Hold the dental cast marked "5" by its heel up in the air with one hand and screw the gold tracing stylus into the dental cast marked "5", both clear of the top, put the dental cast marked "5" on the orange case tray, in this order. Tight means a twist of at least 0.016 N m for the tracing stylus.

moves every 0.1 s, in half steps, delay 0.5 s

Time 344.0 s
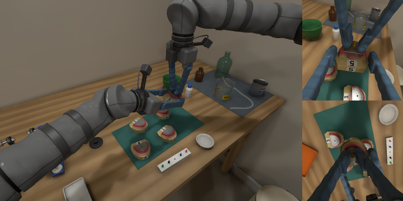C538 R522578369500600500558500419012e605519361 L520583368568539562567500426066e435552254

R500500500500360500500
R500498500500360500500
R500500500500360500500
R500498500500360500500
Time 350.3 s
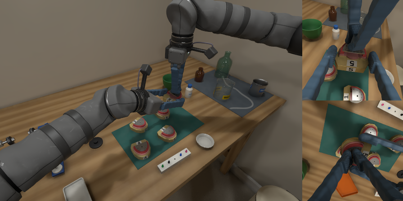C538 R522578369501600500459500409002e603526361 L520583368568539562567500426066e435552254

R500500500500462500500
R500500500500428500500
R500500500500398500500
R500500500500378500500
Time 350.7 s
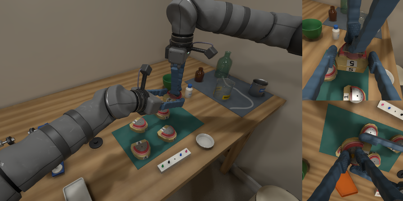C538 R522578369501600500459500409012e603526361 L520583368568539562567500426066e435552254

R500500500500368500500
R500500500500362500500
R500500500500360500500e502472502
R500500500498360498500e502474500
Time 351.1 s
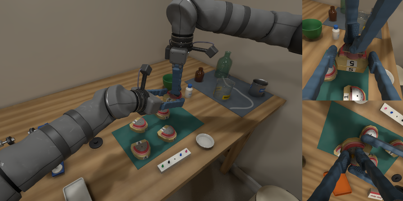C538 R522578369501600500469500405012e604525361 L520583368568539562567500426066e435552254

R500498500498360498500
R500500502500360498500
R500498500500360500500
R500500500500360500500
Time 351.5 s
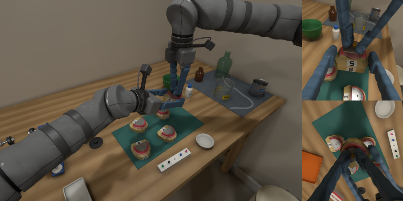C538 R522578369500600501542500409012e604520361 L520583368568539562567500426066e435552254

R500500500498360500500
R500500500498360500500
R500500500498360500500
R500500500500358500500
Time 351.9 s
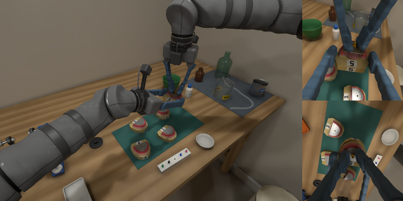C538 R522578369501600500593499463012e604515361 L520583368568539562567500426066e435552254

R500500500500358500500e500482498
R500498500500358500500e500484498
R500500500498360498500
R500500500498370498500
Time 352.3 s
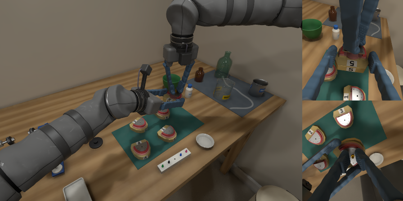C538 R522578369501600500592499538012e604510361 L520583368568539562567500426066e435552254

R500500500500386500500
R502500500500414500500
R500500500500448500500
hold
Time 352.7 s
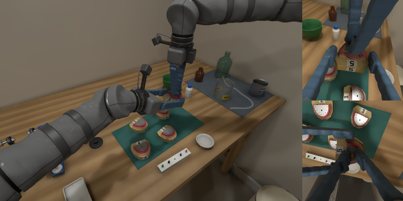C538 R522578369500600501548499588012e604507360 L520583368568539562567500426066e435552254

hold
hold
hold
hold
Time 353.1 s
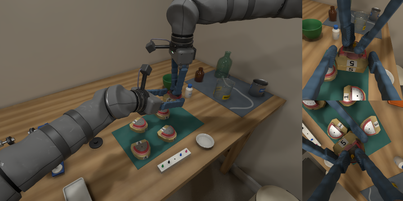C538 R522578369501600501476499597012e604504360 L520583368568539562567500426066e435552254

R500500500500500500488
hold
hold
hold
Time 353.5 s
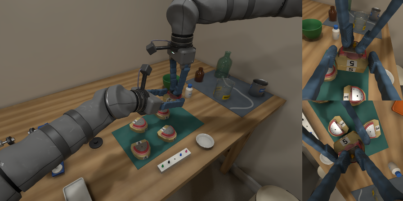C538 R522578369501600501466500594012e604504360 L520583368568539562567500426066e435552254

hold
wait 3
R500500500500514500500
R500500500500538500500
R500500500500570500500
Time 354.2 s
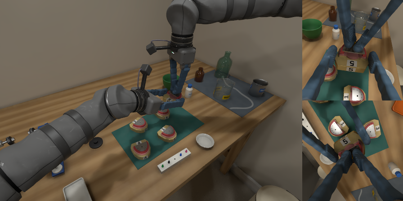C538 R522578369501600500466500594002e604504360 L520583368568539562567500426066e435552254

R500500500500600500500
R500500500500622502500
R500500500502634502500
R500500500502638500500e505526505
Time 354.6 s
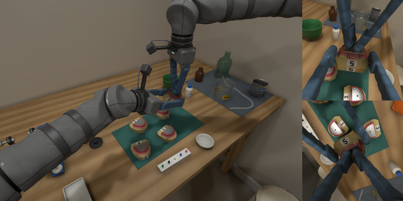C538 R522578369501600500467500594002e604504360 L520583368568539562567500426066e435552254

R500500500502640500500
R500500500500640500500
R500500500500640502500
R500500500500640502500
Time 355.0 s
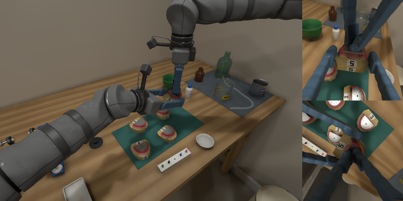C538 R522578369501600500522500598002e604505360 L520583368568539562567500426066e435552254

R500500500502640500500
R500500500500640500500
R500500500500642500500
R500502500500642500500e500534502
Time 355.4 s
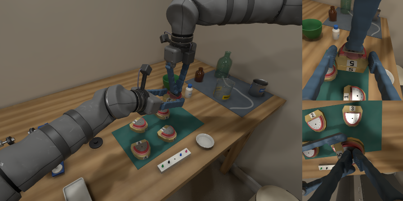C538 R522578369501600501577499563002e604509361 L520583368568539562567500426066e435552254

R500500500502640500500e498536500
R500500500502640500500e498536500
R500500500502640500500
R500502500500640502500
